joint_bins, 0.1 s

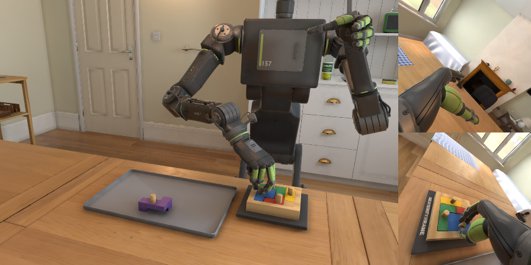R joints 41 26 -55 90 57 -56 -13, 492 -24 823, 2 8 -100, 51 86 8, 11, tips 14 34 124, 24 59 125, 6 61 125, -10 43 56, -22 42 51. L joints 41 13 -17 137 6 -91 104, 506 107 1238, 68 -71 -17, -73 -69 -2, 96, tips 15 12 123, 21 -106 124, 4 -106 125, -13 -107 122, -28 -104 102. Torso joints 448. Camera 1300 -6 1226, -93 -22 -30, -24 97 2

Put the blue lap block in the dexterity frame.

128 128 128 128 128 128 128 45 128 128 128 128 128 128 128 128 128 128 128 128 128 128 128 128 128 128 128 128 128 128 255 128 128 128 128 128 128 128 128 128 128 128 128 128 128 128 128
